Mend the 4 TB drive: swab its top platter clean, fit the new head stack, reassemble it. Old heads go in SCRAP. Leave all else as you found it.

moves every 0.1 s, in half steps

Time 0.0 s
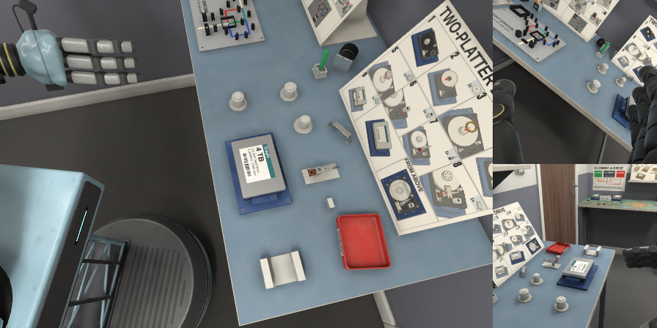C568 R426618363582536545557458429152t500408676i530590678m500590678r470590678e398484308

hold
Ri500503499r500503499
Ri500513494r500513494
Ri500520490r500520490
Ri500528482r500528482
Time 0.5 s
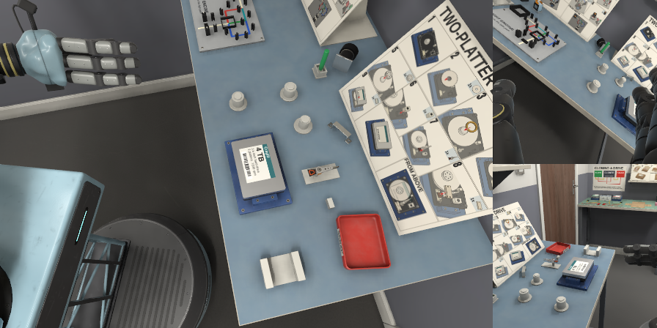C568 R426618362582536545557458429152t500408676i530605671m500590678r470605671e398484308

Ri500522485r500522485
Ri500515489r500515489
Ri500507494r500507494
hold
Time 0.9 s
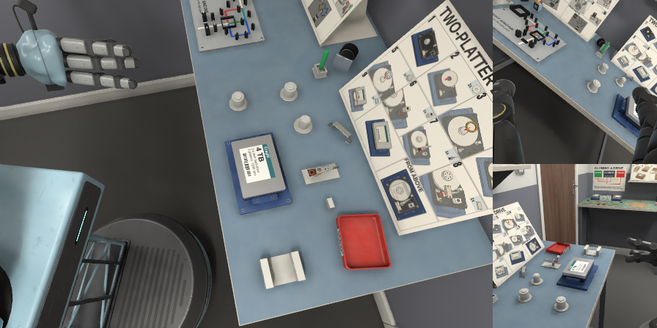C568 R426618362582536545557458429152t500407676i530623659m500590678r470623659e398484308

Ri500502498r500502498
Ri500504496r500504496
hold
Re500498514
R500502500e500498523
R500502500e501496529
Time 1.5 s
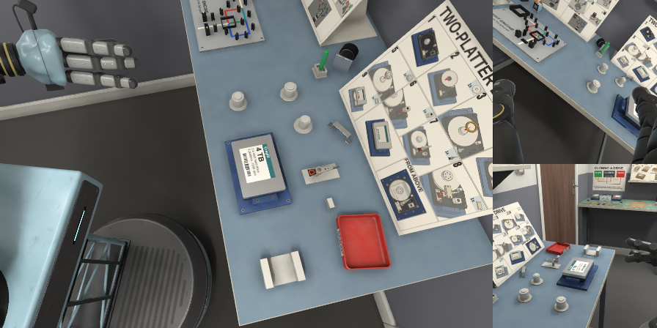C568 R426618363582536545557458429152t500407676i530622659m500590678r470622659e398484310

Re501498529
Re501496533
Re500496535
Re499496539
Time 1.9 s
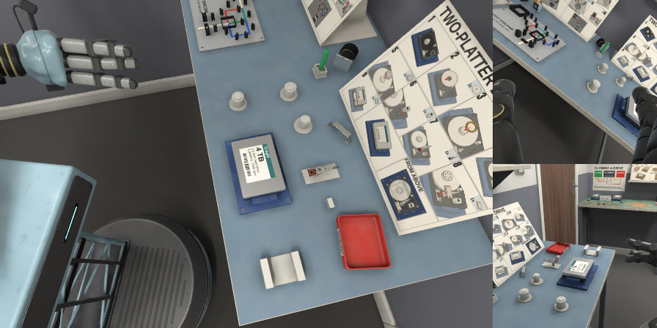C568 R426618363582536545557458429152t500407676i530622659m500590678r470622659e398483317

Re498496541
Re500496542
Re501498540
Re500498538
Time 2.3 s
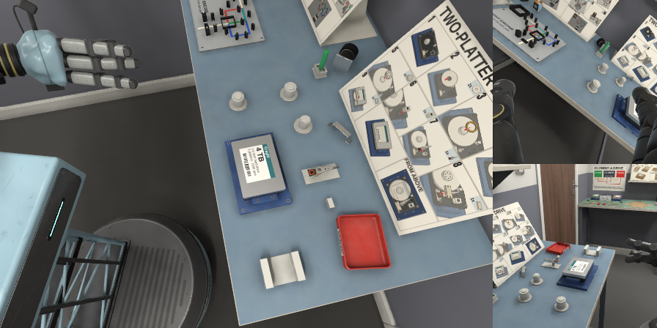C568 R426618363582536545557458429152t500407676i530622659m500590678r470622659e398482325

Re498498537
R499500497e497498536
Re498498534
Re499500532
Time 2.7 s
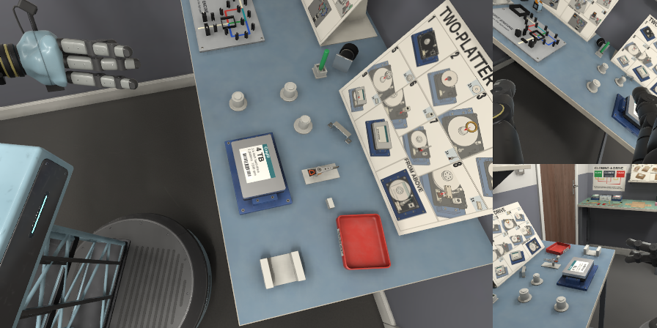C568 R426619362582536545557458429152t500407676i530622659m500590678r470622659e397482333

Re499500528
Re499498525
Re497498520
Re498498515
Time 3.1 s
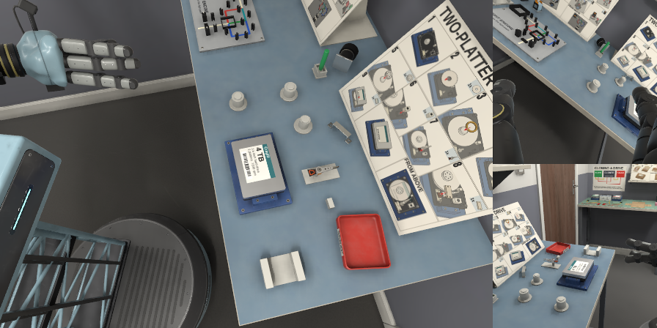C568 R426619362582536545557458429152t500407676i530622659m500590678r470622659e397482338

R500498500e500498512
R500496500e500496507
Re501498506
hold
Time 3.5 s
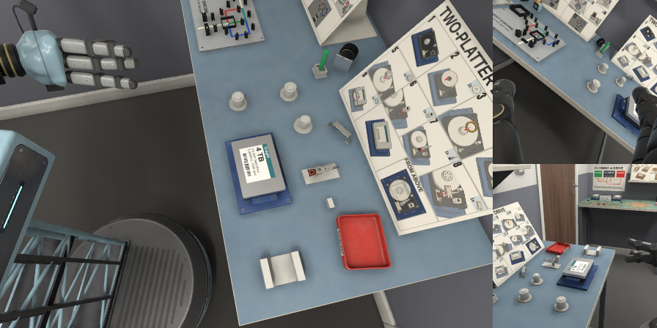C568 R426618363582536545557458429152t500407676i530622659m500590678r470622659e397482340

hold
hold
R516498489502504501500
R533500478503510502500
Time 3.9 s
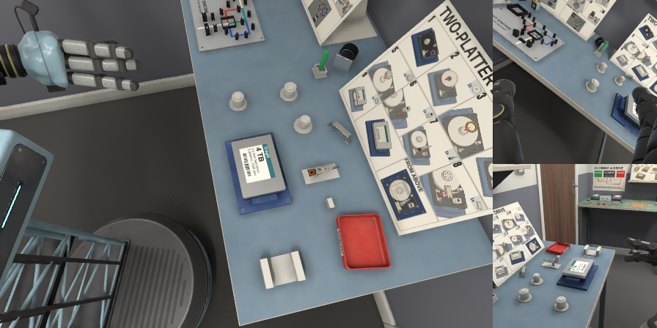C568 R428618361583536543556459428152t500407676i530622659m500590678r470622659e398482340

R553502464507516504500
R565502456510518506500
R573504451510522506500
R573506451510524506500
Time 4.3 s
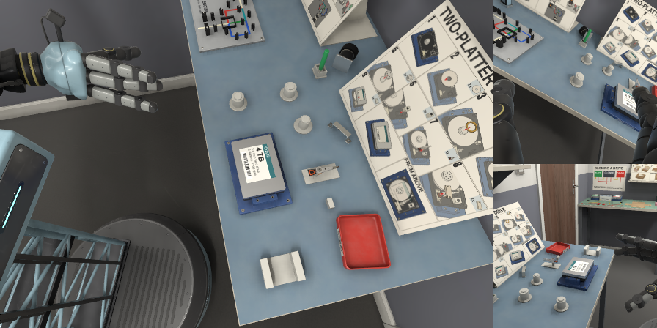C568 R442619352586537534547467418152t500407676i530622659m500590678r470622659e407482339

R572508453512524507500
R572508453514524508500
R573510451514526508500e552500488
R573512451513528506500
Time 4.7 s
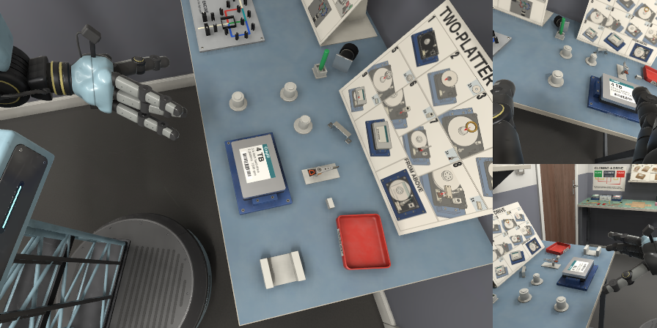C568 R457622342589539522533478408152t500407676i530622659m500590678r470622659e418482337

R572512453513526506500
R573512451513522506500
R573514451514516508500
R572516453513512510500
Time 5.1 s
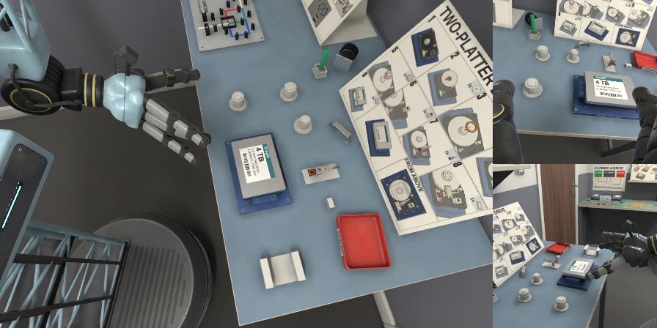C568 R473625332590542513520489403152t500407676i530622659m500590678r470622659e431483334

R573516451512508512500
R571518450512506512500
R571520450510504514500e567496459
R570524452510502514500
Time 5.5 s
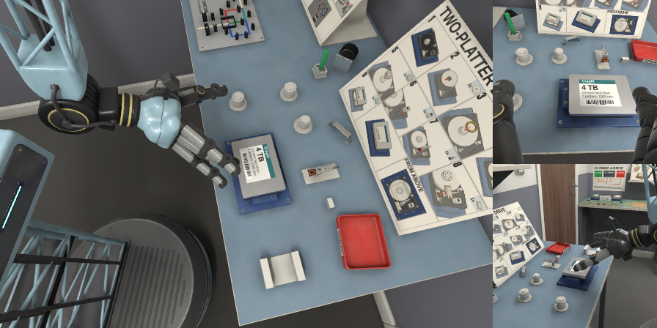C568 R488629322586549513516498401152t500407676i530622659m500590678r470622659e446483327

R568526450508500514500
R565530451504496512500
R555532461500494512500
R539534470498492511500
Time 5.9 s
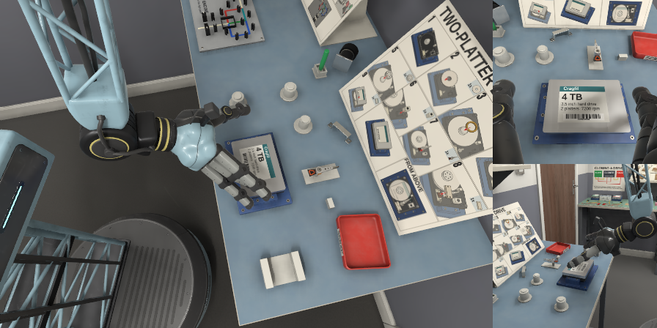C568 R501636313581556516519502402152t500407676i530622659m500590678r470622659e461484318

R521530485497492505500
R507526493496494502500
R500514500
hold
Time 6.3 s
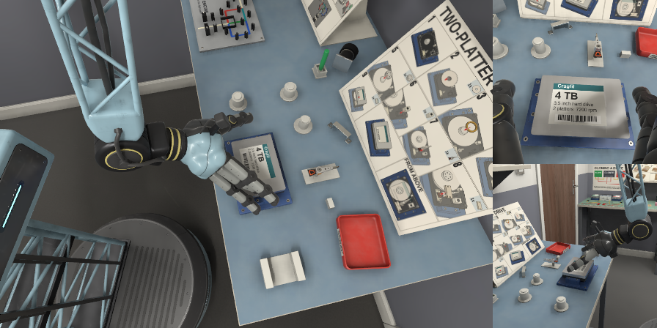C568 R502641312580557518522500402152t500407676i530622659m500590678r470622659e466488317

hold
hold
R500520496e503524514
R500540488
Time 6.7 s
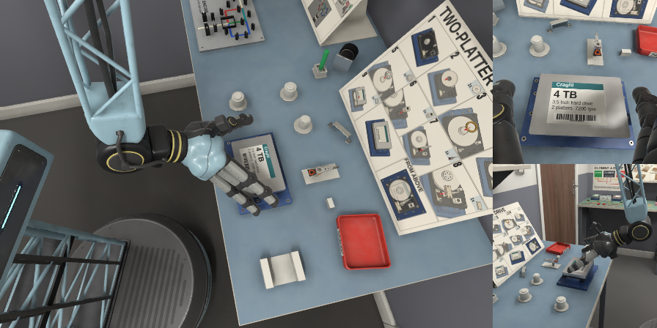C568 R502643311580558518522500402152t500407676i530622659m500590678r470622659e466490318

R501546487
R502538489
R501528491
R500520496
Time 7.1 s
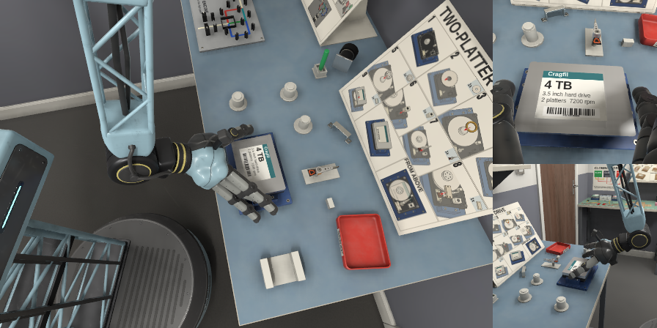C568 R503651309580557518522500402152t500407676i530622659m500590678r470622659e470500320

R500512496
R499508497
R499504497
hold
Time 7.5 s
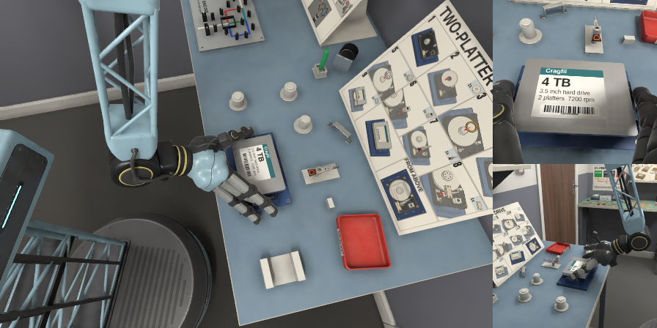C568 R503652309580557518522500402152t500407676i530622659m500590678r470622659e471502321

hold
R498500499
hold
R500502500e500504507
Re504506512
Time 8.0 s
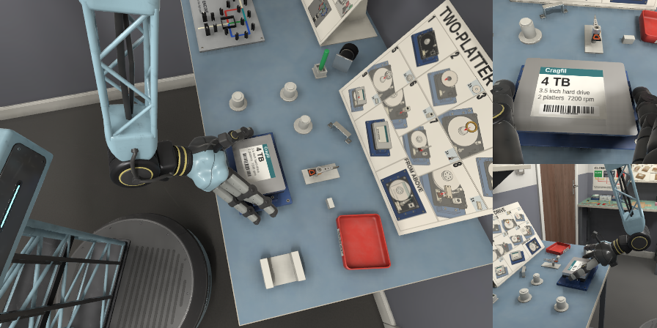C568 R503652309580557518522500402152t500407676i530622659m500590678r470622659e471503321

Re507506511
Re510506511
Re508506510
Re508504510
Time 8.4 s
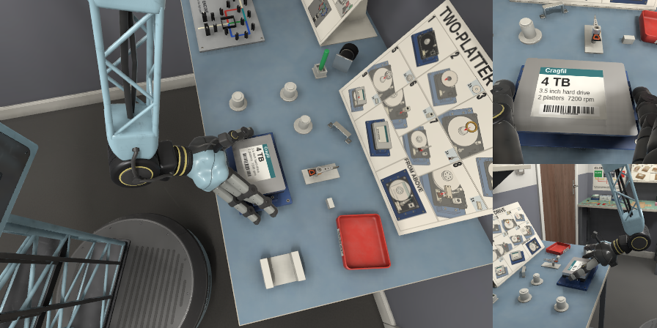C568 R503653309580557518522500402152t500407676i530622659m500590678r470622659e473503323

R498500499e507504507
R498498499e506502506
Re504500505
R500498500
